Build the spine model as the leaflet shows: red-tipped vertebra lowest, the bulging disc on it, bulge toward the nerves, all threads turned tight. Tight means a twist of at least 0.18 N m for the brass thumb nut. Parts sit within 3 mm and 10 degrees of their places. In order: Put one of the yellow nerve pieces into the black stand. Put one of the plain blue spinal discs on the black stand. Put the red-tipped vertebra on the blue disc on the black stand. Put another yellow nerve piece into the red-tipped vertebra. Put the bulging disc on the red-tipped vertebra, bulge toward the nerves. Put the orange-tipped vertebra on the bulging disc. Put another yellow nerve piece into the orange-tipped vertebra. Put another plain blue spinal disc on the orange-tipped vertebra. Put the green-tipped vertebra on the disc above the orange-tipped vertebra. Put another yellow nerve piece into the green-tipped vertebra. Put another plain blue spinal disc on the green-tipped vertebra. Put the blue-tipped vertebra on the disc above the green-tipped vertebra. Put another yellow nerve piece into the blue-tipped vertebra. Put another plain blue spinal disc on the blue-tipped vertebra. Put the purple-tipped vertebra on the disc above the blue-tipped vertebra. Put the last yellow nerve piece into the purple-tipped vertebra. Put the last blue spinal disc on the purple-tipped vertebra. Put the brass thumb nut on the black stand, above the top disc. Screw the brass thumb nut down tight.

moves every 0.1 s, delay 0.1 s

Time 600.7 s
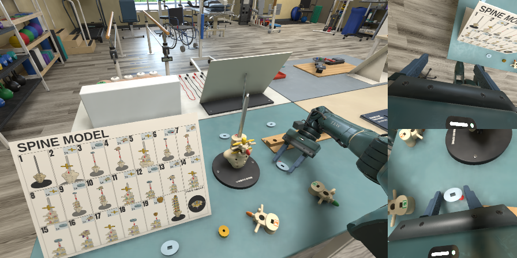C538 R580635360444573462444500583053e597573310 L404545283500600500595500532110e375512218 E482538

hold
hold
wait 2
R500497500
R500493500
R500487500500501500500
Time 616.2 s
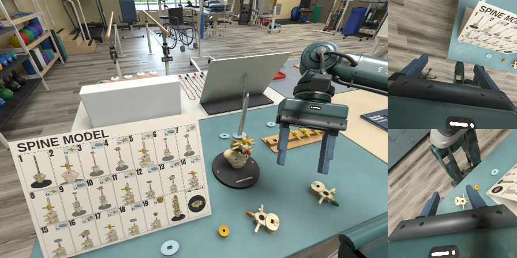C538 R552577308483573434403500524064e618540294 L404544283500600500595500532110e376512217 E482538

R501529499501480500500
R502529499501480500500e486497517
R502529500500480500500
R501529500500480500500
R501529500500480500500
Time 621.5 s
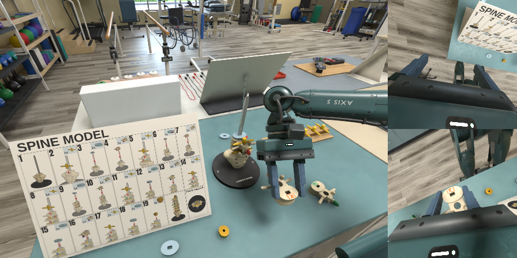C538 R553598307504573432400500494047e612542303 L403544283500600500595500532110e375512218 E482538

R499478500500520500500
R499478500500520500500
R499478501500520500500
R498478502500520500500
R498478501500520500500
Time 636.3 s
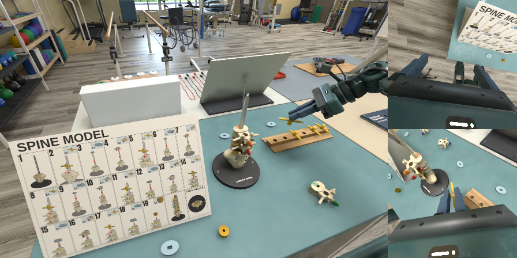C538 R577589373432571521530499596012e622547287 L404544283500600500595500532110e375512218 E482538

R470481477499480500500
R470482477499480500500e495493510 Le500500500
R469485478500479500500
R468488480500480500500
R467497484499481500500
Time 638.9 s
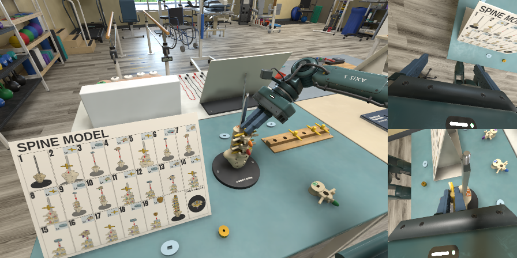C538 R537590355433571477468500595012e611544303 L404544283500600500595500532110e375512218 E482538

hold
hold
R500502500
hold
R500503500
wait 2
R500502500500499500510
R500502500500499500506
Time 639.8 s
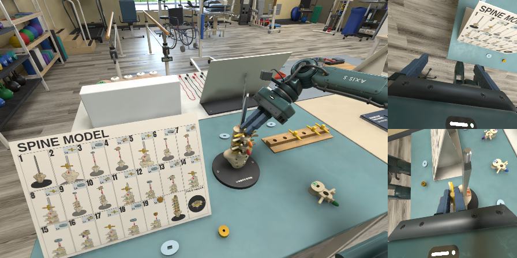C538 R537590355433570477468500595012e611544303 L404545283500600500595500532110e375512218 E482538

R500502500500500499500
hold
hold
hold
R503497501
R506494501
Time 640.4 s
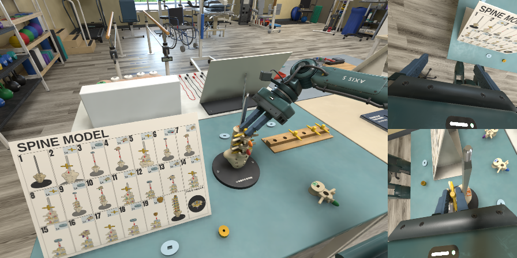C538 R537590355433571477468500595018e611544303 L403544283500600500595500532110e375512218 E482538

R512488502
R517484503
R517485504
R513488503
hold
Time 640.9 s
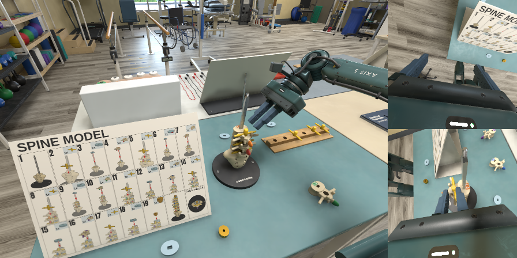C538 R543585356433571477468500595018e613543301 L404544283500600500595500532110e375512218 E482538

R502498500
hold
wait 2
B495496500
B485489499
B474482499
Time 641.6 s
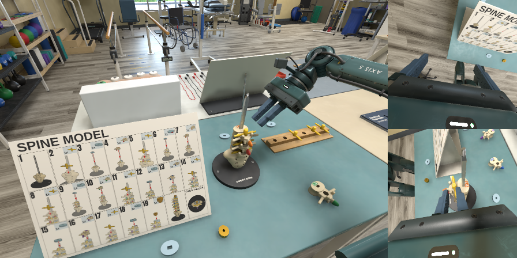C538 R545583357433571477468500595018e613543301 L404545283500600500595500532110e376512217 E482538

B464475499
B457470499
B453467498
B451466498
B453466498
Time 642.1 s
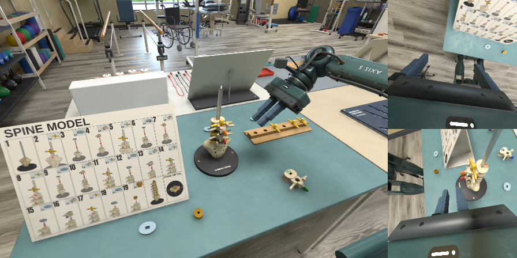C538 R545583357433571477468500595018e613543301 L404545283501600500595500532110e375512218 E482538

B456469499
B462473499
B470480499
B481486499
B492494499
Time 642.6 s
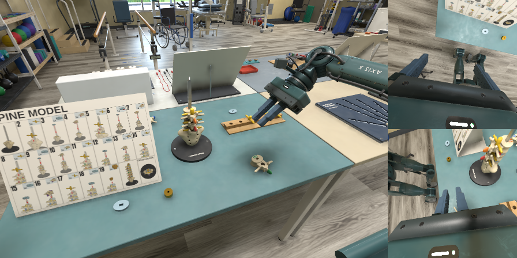C538 R545583357433571477468500595018e614543300 L403544283500600500595500532110e376512217 E482538

hold
hold
hold
hold
hold
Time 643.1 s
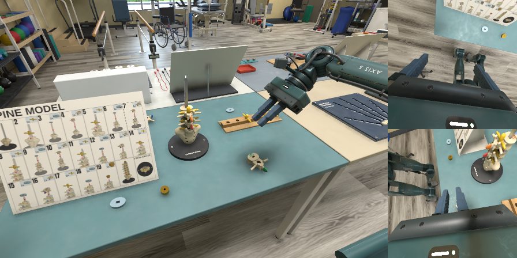C538 R545583357433571477468500595018e613543301 L404545283500600500595500532110e375512218 E482538

hold
R495499499500502500500
R488499497500504500500
R477497494500508500500
R466497491500512500500
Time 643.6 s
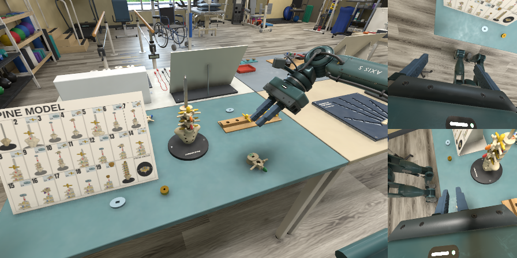C538 R543583356433571479470500595018e613543301 L403544283500600500595500532110e375512218 E482538

R457497489500516500500
R452500487500518500540
R451505487501519499540
R451511487501519499540e494494507
R451516487500520500534
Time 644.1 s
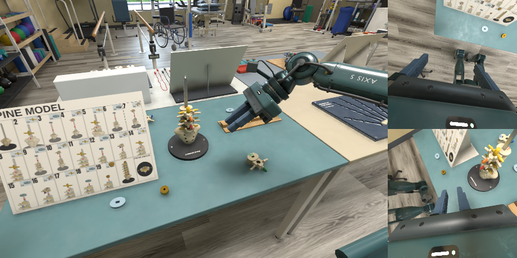C538 R521583350430572498498500600027e614543300 L404544283500600500595500532110e375512218 E482538

R453519487500520500500
R455519486500519500500
R457518487501518500500
R458519487500518500500e467503529
R456520487500519500500e457512533
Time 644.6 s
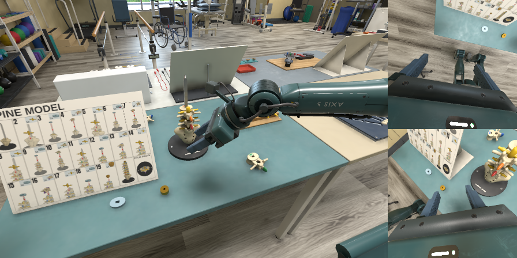C538 R497592343434572521531500595061e604539310 L404544283500600500595500532110e375512218 E482538

R454519487500520500500e448517534
R453518487500520501500e440520531
R453520487500520501500e434523526 Le500504501
R454521487500520501500e430524520
R455522486500520501500e426519513
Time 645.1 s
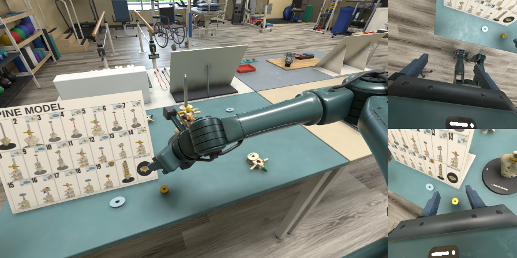C538 R474602336446573541561500580061e576547326 L404544283500600500595500532110e375512218 E482538

R457527487500520500500e426520505
R460531488500520500500e428525496
R462535487500520500500e434530489
R466533488500519500500
R470530490500517500500
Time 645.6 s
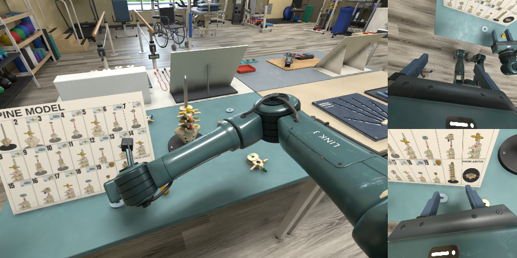C538 R452617329463573558585500553061e539560327 L403545283500600500595500532110e375513218 E482538

R478523493500513500500
R486516495500508500500
R493508498500504500500
hold
hold
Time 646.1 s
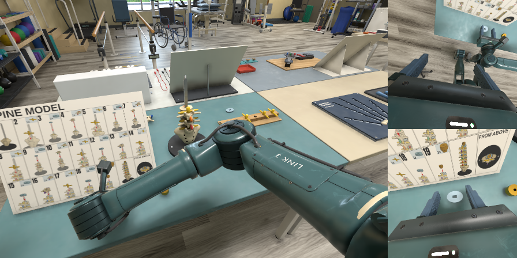C538 R442627326476573564594500535061e521569319 L404544283500600500595500532110e375512218 E482538

hold
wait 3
R499500501
hold
hold
R500501500
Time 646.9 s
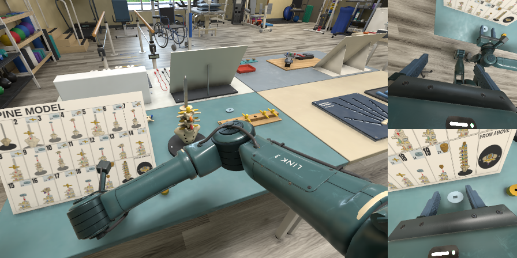C538 R441628326476573564594500535061e521569319 L403544283500600500595500532110e375513218 E482538

R500504500
R500508500
R501513501500499500500
R501516501500499500491
R501515501e499502499
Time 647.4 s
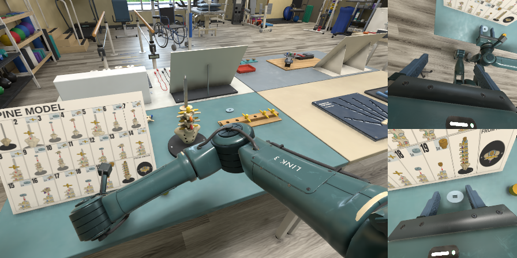C538 R441631326476573564594500535061e521571318 L403544283500600500595500532110e375513218 E482538

R500510500e496498499
R500504500e498497500
hold
hold
R500500500500500500479
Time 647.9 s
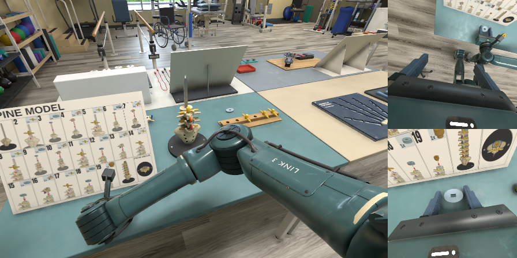C538 R441635326476573564593500536052e521571318 L404544283500600500595500532110e375512218 E482538

hold
hold
hold
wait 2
R500497500
R500492500
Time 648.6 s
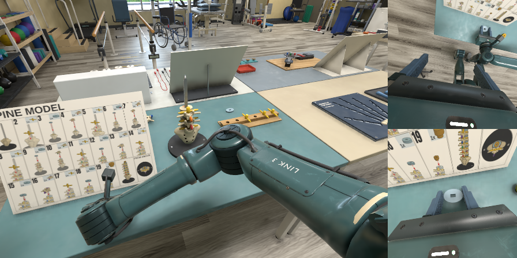C538 R441635326476573564593500536044e521571318 L403544283500600500595500532110e375513218 E482538

R501484501
R502476503
R506467507500499500500
R511462512
R515458517
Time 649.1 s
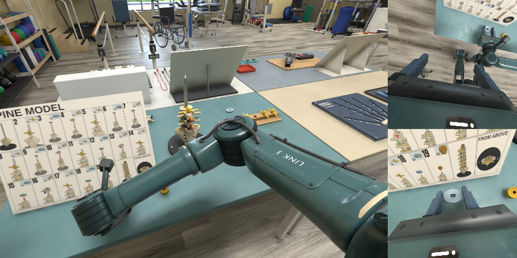C538 R442627327475573564593500536044e523566320 L403544283500600500595500532110e375513218 E482538

R518457520500499500500
R520457523e529469513
R522458524e528472510
R523459526500499499500e531475508
R525462528e534479507
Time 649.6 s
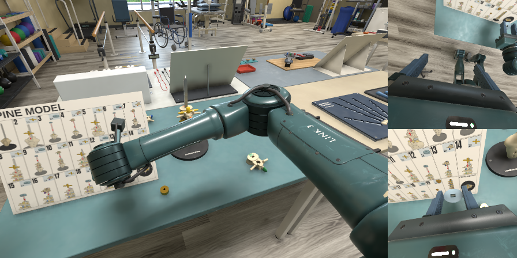C538 R452603338474573563593500538044e536552327 L404545283500600500595500532110e375513218 E482538

R527464530500499500500e535479504
R527466530
R527464531500499500500
R528466531
R528465531500499500500
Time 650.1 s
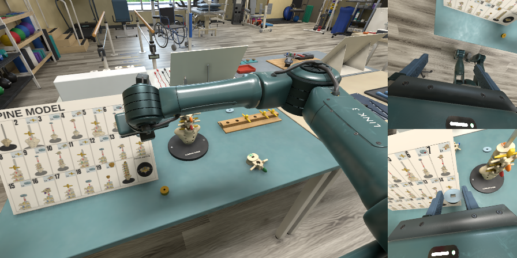C538 R465585353473573562592500540044e554542329 L403545283500600500595500532110e375513218 E482538

R527465530500499500500
R527465530500499500500
R528467531500499500500
R529471533500499500500
R531476534
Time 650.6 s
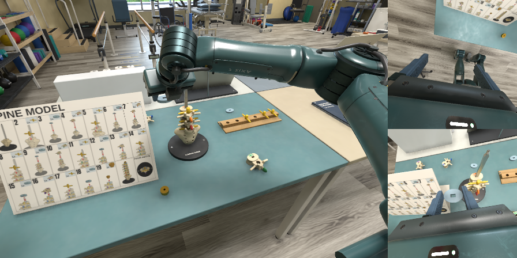C538 R480567369472573562591500542044e569536327 L403545283500600500595500532110e375513218 E482538

R530483533500499500500e518496494
R527489530e517498494
R521494523e511499496
R513496514
R506498506
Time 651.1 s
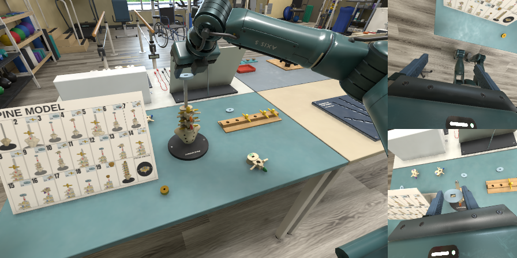C538 R494558385471573561590501543044e578534324 L403544283500600500595500532110e375513218 E482538

hold
hold
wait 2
R500501500500499500500
R499501501
R498501504500500500500
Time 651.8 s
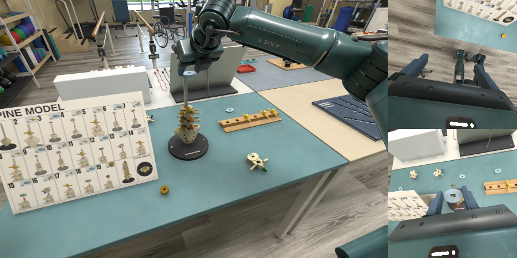C538 R495557387470573561590500543044e578534324 L404544283500600500595500532110e375513218 E482538

R497501507
R494502513
R492503518500501500500
R492505517
R495506512
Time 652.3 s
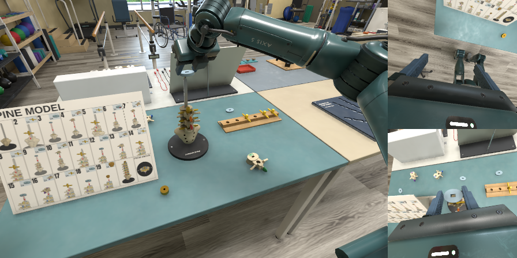C538 R493558392471574561590500543044e574534325 L403544283500600500595500532110e375513218 E482538

R498507506
R499506502
R500505500
R500503500
R500502500
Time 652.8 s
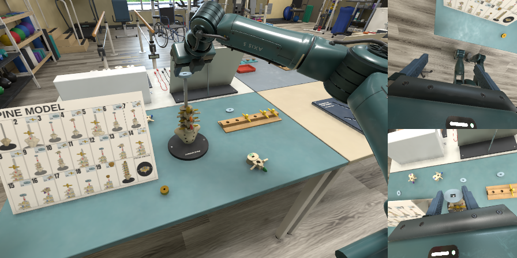C538 R492561395471573561591500542044e572536326 L404544283500600500595500532110e375513218 E482538

R500501500
hold
hold
R500504500
R500509500
R500522500
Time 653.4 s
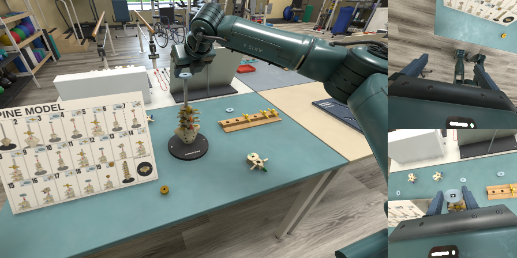C538 R492562395471573561591500542044e572536326 L403544283500600500595500532110e375513218 E482538

R499534501
R499545501
R499549501
R500546501
R500535500
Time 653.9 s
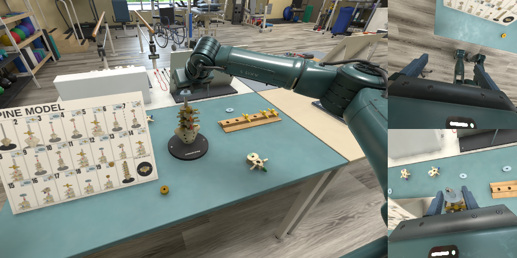C538 R491581395471573561591500542044e573545326 L403544283500600500595500532110e375513218 E482538

R500521500e499504501
R499511500e499501500
hold
hold
hold
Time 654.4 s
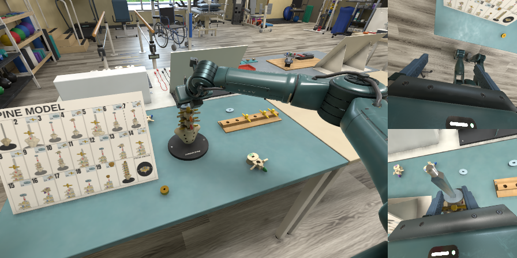C538 R491591395471573562591500542044e574548326 L404544283500600500595500532110e375513218 E482538

hold
R500501500500500500510
R500501500500500500507
hold
hold
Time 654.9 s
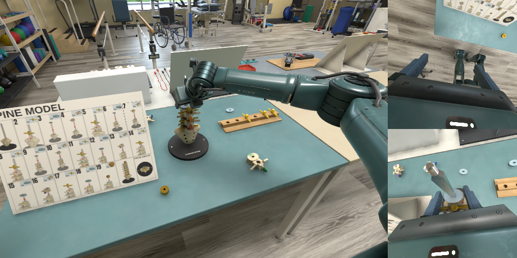C538 R491591395471573562591500542051e574548326 L403545283500600500595500532110e375513218 E482538

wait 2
R501499499
R502497496
R505492491
R509488486
R516484482
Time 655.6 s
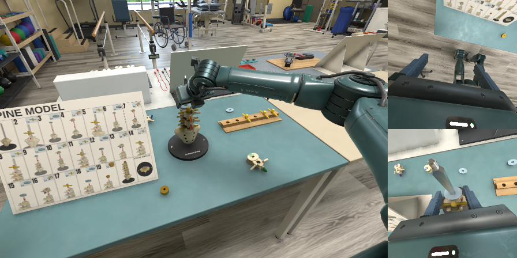C538 R493589392471573562591500542051e575548326 L403545283500600500595500532110e375513218 E482538

R524483480500499500500
R533488480500498500500
R539496482500498500511
R543507484499497499500
R544517486499497499500
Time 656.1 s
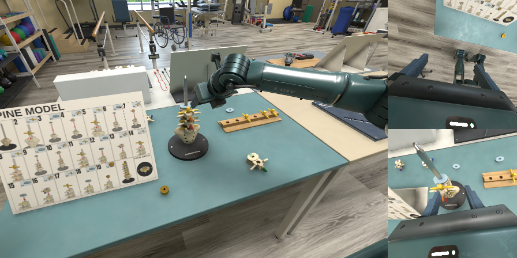C538 R508583383470573561590500544062e591546319 L403545283501600500595500532110e375513218 E482538

R544525487499497500500
R543529488500497500500
R543530488500497500500
R542531488500497500500
R541533489500497500500
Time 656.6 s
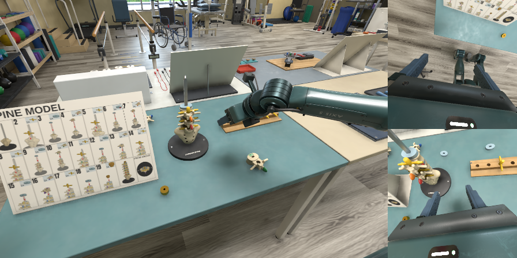C538 R531597376467573559587500549062e610550304 L403545283501600500595499532110e375513218 E482538

R538536490500497500500
R535539490
R531539491500498500500
R525536492499497500500
R519530495
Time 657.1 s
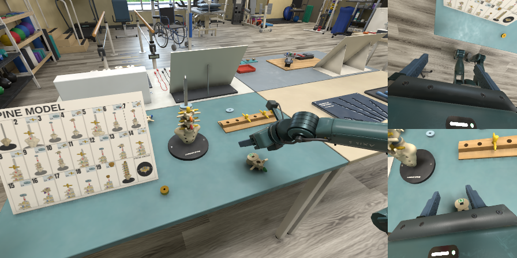C538 R549616371464573558585500553062e620552291 L403545283501600500595500532110e375513218 E482538

R513522497500499500500
R508513498
R504506499
R501502499
hold
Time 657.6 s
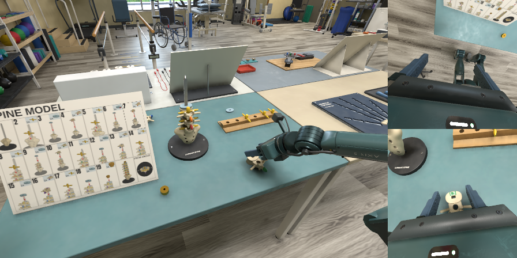C538 R554624370463573557584500555062e621553288 L403545283500600500595500532110e375513218 E482538

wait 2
R499504500
R499509499
R499516498
R499519498500500499491e496503507
R499516499e496502507
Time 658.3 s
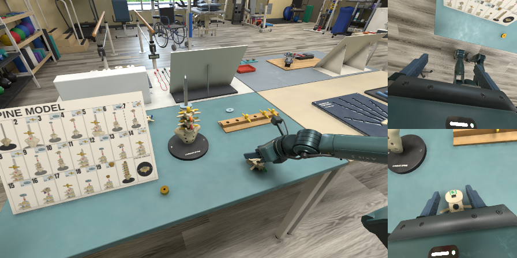C538 R554627369463573557584500555062e621554289 L404545283500600500595500532110e375513218 E482538

R500510500
hold
R500502500
hold
R500500500500500500479
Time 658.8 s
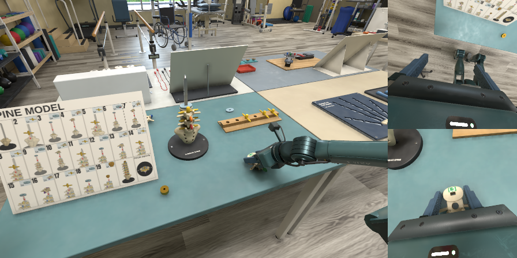C538 R554632369463573557584499555053e620554291 L403544283500600500595500532110e375512218 E482538

hold
hold
hold
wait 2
R500497500
R500494500
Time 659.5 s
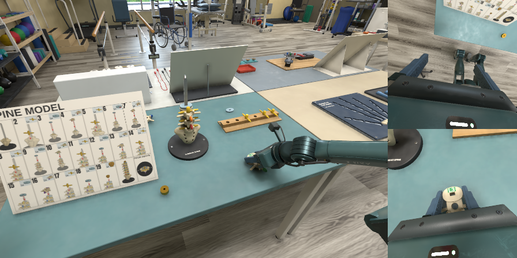C538 R554632369463573557584499555045e620554291 L404544283500600500595500532110e375512218 E482538

R499487501
R497481501
R492473502500501500500
R487467503
R481461506500503500500
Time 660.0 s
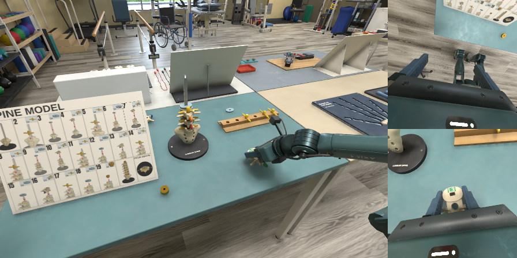C538 R553626369463573557584499554045e621552290 L403544283500600500595500532110e375512218 E482538

R476459507500504500500
R471458508500504500500
R468458509500504501500
R467458509500504501500e484492524
R466458509500504500500
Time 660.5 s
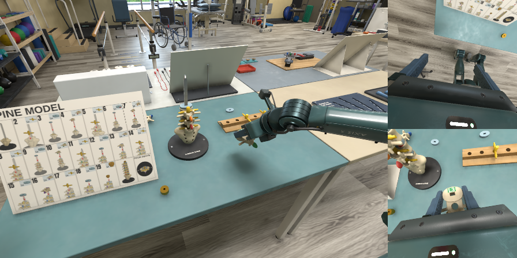C538 R540604373467573559587500549045e617551296 L403544283500600500595500532110e375512218 E482538

R466459509500504500500
R466460509500504500500
R466460510501504500500
R465459510501504500500
R465461510500505500500
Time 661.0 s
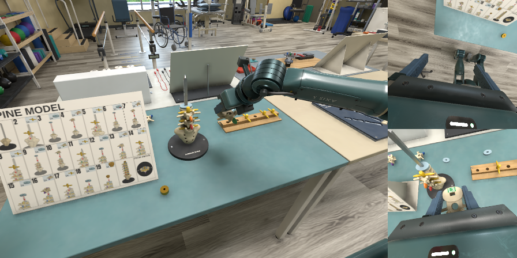C538 R522582378471573562590500543045e604546310 L403544283500600500595500532110e375512218 E482538

R464461510500505500500
R463462510500504500500e462480521
R464465509500504500500e462477517
R469470508501503500500e466482513
R475477506501503500500
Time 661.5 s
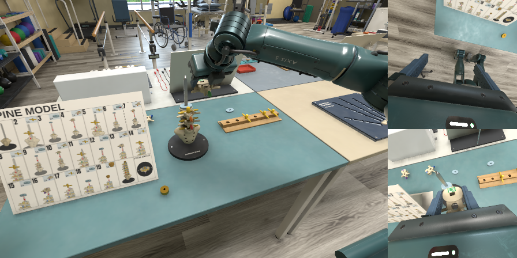C538 R503563383476574563594500535045e585536321 L404544283500600500595500532110e375512218 E482538

R484484505
R490490503
R495495501
hold
hold
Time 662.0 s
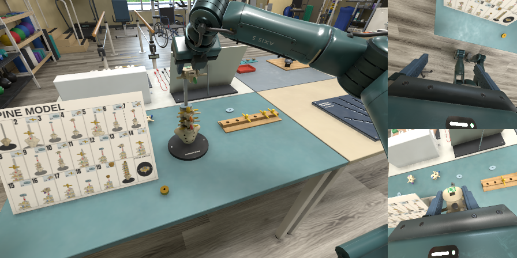C538 R495555385478573565594499533045e576532324 L404545283500600500595500532110e375513218 E482538

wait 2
R499501504499501500500
R497501509
R494502516
R493503521
R494505520
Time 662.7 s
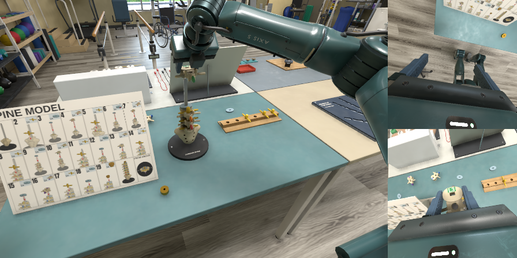C538 R494556388479574564595500532045e573533325 L403545283500600500595500532110e375513218 E482538

R495505514
R497506507
R499507503
R500506501
R501506500
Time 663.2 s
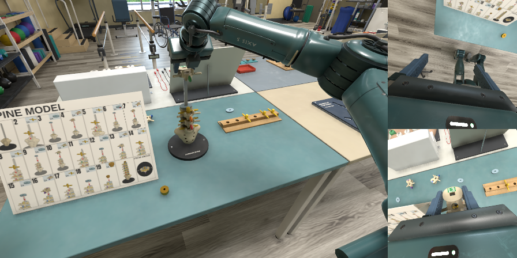C538 R492558395479574564595500532045e569534326 L403545283500600500595500532110e375513218 E482538

hold
hold
hold
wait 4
R500502500
R500508500
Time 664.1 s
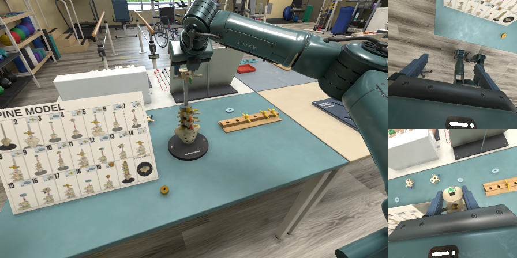C538 R492560395479574564595500532045e569535326 L403545283500600500595500532110e375513218 E482538

R500520500
R500531500
R500543501
R500546500
R500542500e504517500
